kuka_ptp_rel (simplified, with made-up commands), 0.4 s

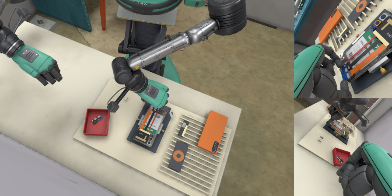R joints 88 63 -57 95 119 -74 -44, 535 -207 129, 5 19 -98, 27 94 20, 0, tips 21 44 80, 18 47 124, 6 44 74, -10 40 67, -23 39 60. L joints 125 16 -117 84 96 -107 129, 530 121 36, -22 5 -97, -28 -96 1, 17, tips 15 -25 107, 17 -68 108, 7 -45 64, -10 -42 57, -22 -41 53. Torso joints 168. Base. Camera 836 132 720, -43 -6 -90, -18 98 2

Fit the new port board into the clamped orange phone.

R: PTP_REL {A1 0.03, A2 0.04, A3 0.01, A4 0.14, A5 -0.02, A6 0.03, A7 0.10}
L: PTP_REL {A1 -0.02, A2 -0.37, A3 0.37, A4 0.45, A5 0.06, A6 0.05, A7 1.50}
L: GRIP(2.2)
L: SET_thumb({thumb_x 1.1, thumb_y -0.2, thumb_z 0.6})
